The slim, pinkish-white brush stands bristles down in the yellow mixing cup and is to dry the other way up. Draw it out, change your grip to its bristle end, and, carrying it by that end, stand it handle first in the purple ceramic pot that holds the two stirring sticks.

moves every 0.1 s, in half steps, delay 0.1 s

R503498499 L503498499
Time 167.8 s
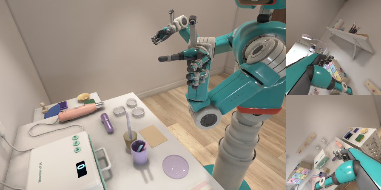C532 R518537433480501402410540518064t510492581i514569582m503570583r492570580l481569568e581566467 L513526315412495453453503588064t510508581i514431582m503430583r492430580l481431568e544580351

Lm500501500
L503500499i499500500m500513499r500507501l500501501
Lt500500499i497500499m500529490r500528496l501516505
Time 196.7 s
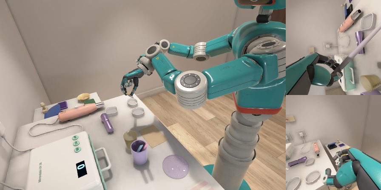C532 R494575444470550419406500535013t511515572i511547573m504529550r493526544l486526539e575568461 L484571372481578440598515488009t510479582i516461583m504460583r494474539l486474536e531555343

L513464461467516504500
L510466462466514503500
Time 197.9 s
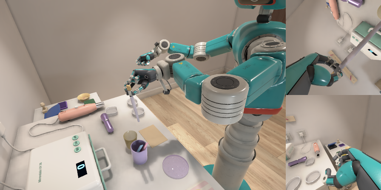C532 R494575444470550419406500535013t511515572i511547573m504529550r493526544l486526539e575568461 L489557347449516416585499448009t510479582i516461583m504460583r494474539l486474536e541547318

L508500479471514506500
L506500485477510503500
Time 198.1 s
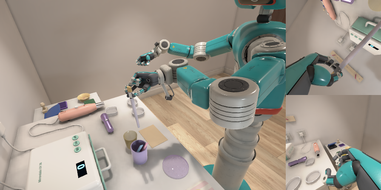C532 R494575444470550419406500535013t511515572i511547573m504529550r493526544l486526539e575568461 L489557345445508417583496445009t510479582i516461583m504460583r494474539l486474536e542547316

L505500491486506501500
hold
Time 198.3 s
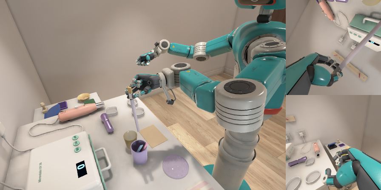C532 R494575444470550419406500535013t511515572i511547573m504529550r493526544l486526539e575568461 L490557344442501418581492442009t510479582i516461583m504460583r494474539l486474536e545547314

L503500499
L503500499499500502500
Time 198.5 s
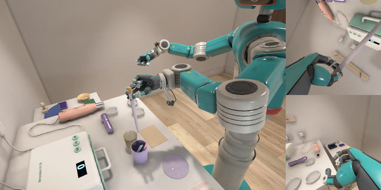C532 R494575444470550419406500535013t511515572i511547573m504529550r493526544l486526539e575568461 L490557343442500419581491442009t510479582i516461583m504460583r494474539l486474536e545547314

hold
Lm500505498r500499500
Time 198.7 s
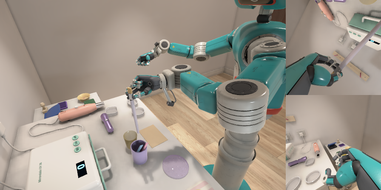C532 R494575444470550419406500535013t511515572i511547573m504529550r493526544l486526539e575568461 L490557343442499419581492442009t510479582i516461583m504460583r494474539l486474536e545547313

hold
hold
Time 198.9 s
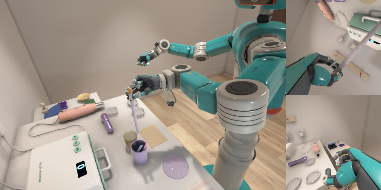C532 R494575444470550419406500535013t511515572i511547573m504529550r493526544l486526539e575568461 L490557343442499419581492442009t510479582i516461583m504461583r494473539l486473536e545547313

L502498504
L501498505
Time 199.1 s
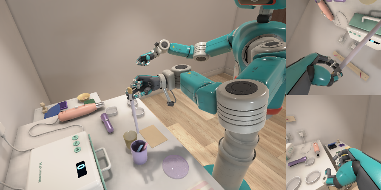C532 R494575444470550419406500535013t511515572i511547573m504529550r493526544l486526539e575568461 L490557343442499419581492442009t510479582i516461583m505461583r494473539l486473536e545547314

hold
hold
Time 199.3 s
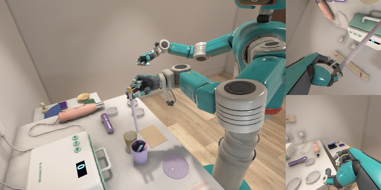C532 R494575444470550419406500535013t511515572i511547573m504529550r493526544l486526539e575568461 L489557344442499419581492442009t510479582i516461583m505461583r494473539l486473536e545547314

hold
L501510498
L499522497499500502500
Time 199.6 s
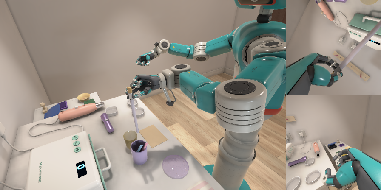C532 R494575444470550419406500535013t511515572i511547573m504529550r493526544l486526539e575568461 L489557344442499419581492442009t510479582i516461583m505461583r494473539l486473536e545547314

L499542497496502502500t501493499
L501558498
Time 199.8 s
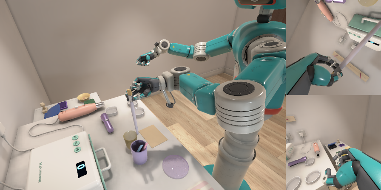C532 R494575444470550419406500535013t511515572i511547573m504529550r493526544l486526539e575568461 L489560344442499419581492442009t510479582i516461583m505461583r494473539l486473536e545548314

L503566499498500503500
L503564502498500503500
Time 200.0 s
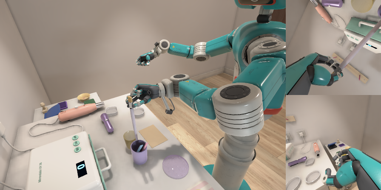C532 R494575444470550419406500535013t511515572i511547573m504529550r493526544l486526539e575568461 L489568343441497419581492442009t511480583i516461583m505461583r494473539l486473536e544552315

L505558503
L505548503
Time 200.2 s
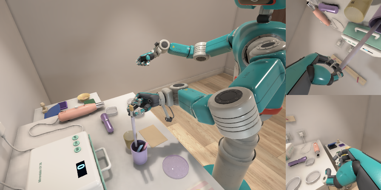C532 R494575444470550419406500535013t511515572i511547573m504529550r493526544l486526539e575568461 L489575343441496419581492442009t511480583i516461583m505461583r494473539l486473536e544555317

L503538502499500502500e491514516
L503528499e492510514
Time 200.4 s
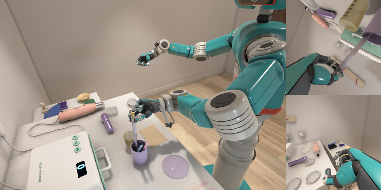C532 R494575444470550419406500535013t511515572i511547573m504529550r493526544l486526539e575568461 L489580344441496419581492442009t511480583i516461583m505461583r494473539l486473536e543556318

L503518499e494506510
L503512499
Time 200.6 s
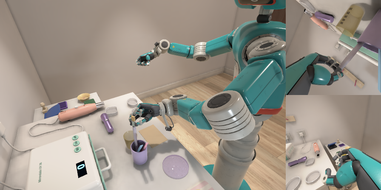C532 R494575444470550419406500535013t511515572i511547573m504529550r493526544l486526539e575568461 L489583344441495419581493442009t511480583i516461583m505461583r494473539l486473536e543557319

hold
hold
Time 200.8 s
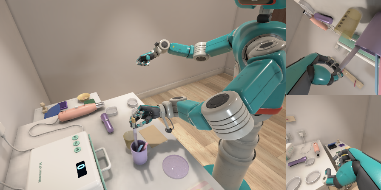C532 R494575444470550419406500535013t511515572i511547573m504529550r493526544l486526539e575568461 L489584344441495419581493442009t509480583i515461583m505461582r494473539l486473536e543557319

hold
L502500501t501496499i500502499m500501499
L503500502t501500500i500499500m500501500
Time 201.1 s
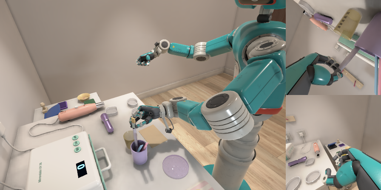C532 R494575444470550419406500535013t511515572i511547573m504529550r493526544l486526539e575568461 L489584344441495419581493442009t509480583i515461583m505461582r494473539l486473536e543557319

Lt500502500i500498500m500498500
L503498502t500504500i500496500m500496500
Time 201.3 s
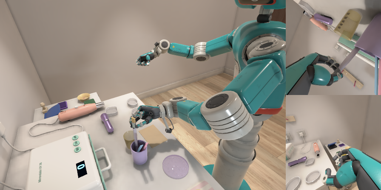C532 R494575444470550419406500535013t511515572i511547573m504529550r493526544l486526539e575568461 L489584344441495419581492442011t509481583i516460583m505461583r494473539l486473536e543557319

L508494509t501510499i500490500m500489500r500500501l500500501
L517488519t501512499i500487500m500486500r500500502l500501502
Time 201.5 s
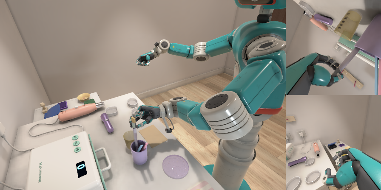C532 R494575444470550419406500535013t511515572i511547573m504529550r493526544l486526539e575568461 L490584345441495419581492442018t509484583i516457583m505457582r494473539l486473536e543557319

L528480535t501508499r500500502
L538474550m500495500r500500502l500501502
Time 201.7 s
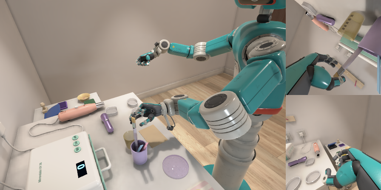C532 R494575444470550419406500535013t511515572i511547573m504529550r493526544l486526539e575568461 L492582348441495419581493442034t510492582i516448583m505447583r494473541l486474537e542558321

L539468553
L536466546r500500501
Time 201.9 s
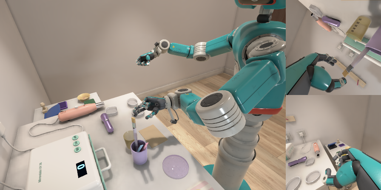C532 R494575444470550419406500535013t511515572i511547573m504529550r493526544l486526539e575568461 L496580353441495419581492442036t510492582i516447583m505446583r494473542l486475538e541558322

L527474534r500500501
L518482520l500500501
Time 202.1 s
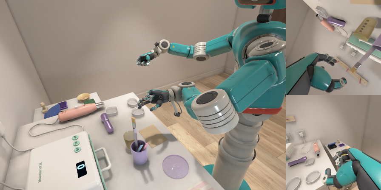C532 R494575444470550419406500535013t511515572i511547573m504529550r493526544l486526539e575568461 L499576358441495419581492442036t510492582i515446583m505446583r494473542l486475539e539559326

L510490510r500501501
L503496502
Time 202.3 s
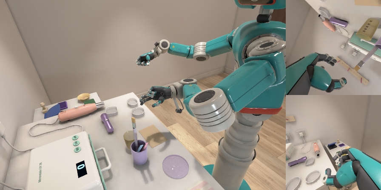C532 R494575444470550419406500535013t511515572i511547573m504529550r493526544l486526539e575568461 L500575359441495419581492442036t510493582i515446583m505446583r494473543l486475539e538559327

hold
hold
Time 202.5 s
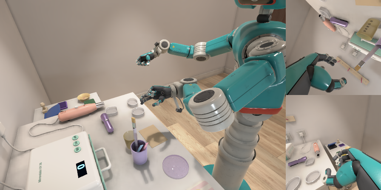C532 R494575444470550419406500535013t511515572i511547573m504529550r493526544l486526539e575568461 L500575359441495419581492442036t510493582i516446583m505446583r494474543l486475539e538559327

hold
hold
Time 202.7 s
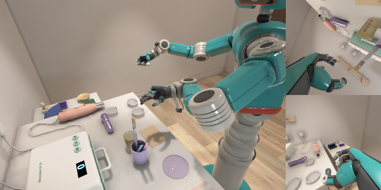C532 R494575444470550419406500535013t511515572i511547573m504529550r493526544l486526539e575568461 L500575359441495419581492442036t510493582i516446583m505446583r494474543l486475539e538559327

hold
hold
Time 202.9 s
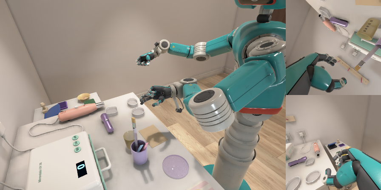C532 R494575444470550419406500535013t511515572i511547573m504529550r493526544l486526539e575568461 L500575359441495419581492442036t510493582i516446583m505446583r494474543l486475539e538559327

hold
hold
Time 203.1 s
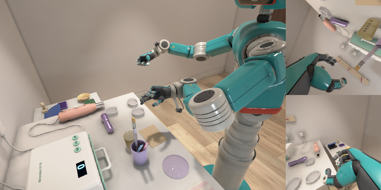C532 R494575444470550419406500535013t511515572i511547573m504529550r493526544l486526539e575568461 L500575359441495419581492442036t510493582i516446583m505446583r494474543l486475539e538559327

done
